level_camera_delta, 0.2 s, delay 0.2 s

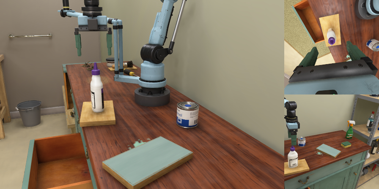R -169 129 881, 0 100 0, 98 0 18, 94. Camera 369, 0 31 95, 100 0 0

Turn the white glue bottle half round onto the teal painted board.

R500496500500498500500
